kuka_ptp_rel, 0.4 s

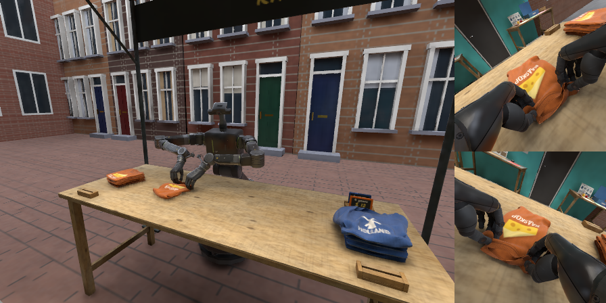R joints 98 51 -101 129 38 -69 104, 483 -126 18, 11 25 -96, 99 -14 8, 0, tips 17 44 121, 21 59 125, 5 57 123, -12 55 122, -28 56 109. L joints 91 32 -90 110 50 -55 71, 510 -18 19, -3 -28 -96, -92 37 -8, 3, tips 17 -42 122, 21 -60 125, 4 -60 125, -12 -64 121, -28 -58 109. Torso joints 183. Base. Camera 1568 746 545, -88 -41 -22, -42 91 0

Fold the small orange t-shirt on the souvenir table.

R: PTP_REL {A1 1.27, A2 0.36, A3 0.56, A4 -0.51, A5 2.93, A6 0.88, A7 -2.42}
L: PTP_REL {A1 0.94, A2 -0.39, A3 0.42, A4 -0.26, A5 1.54, A6 -1.12, A7 -0.29}
L: GRIP(0.0)
L: SET_ring({ring_x 0.0, ring_y 0.9, ring_z 0.0})
